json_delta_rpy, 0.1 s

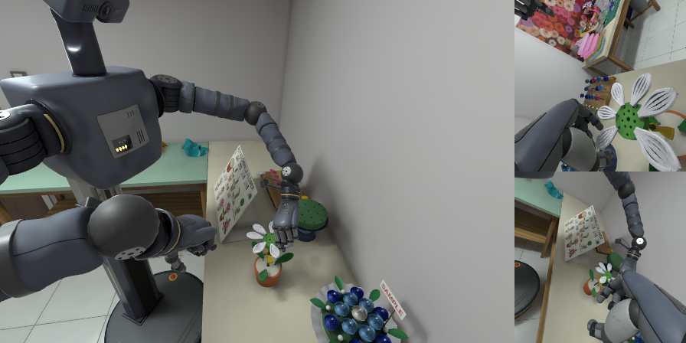R 440 -180 404, 0 0 -100, 0 100 0, 17, tips 15 24 124, 16 69 125, 6 43 74, -10 40 66, -21 39 60. L 583 97 224, 33 -11 -94, 11 99 -8, 20, tips 16 -23 124, 15 -72 126, 6 -43 73, -10 -41 65, -22 -39 59. Base. Camera 664 -408 802, -30 79 -53, 92 38 5

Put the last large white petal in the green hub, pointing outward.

{"left": {"position": {"x": -2.1, "y": 0.3, "z": 7.3}, "thumb": {"thumb_x": -1.1, "thumb_y": 1.2, "thumb_z": 0.0}}}
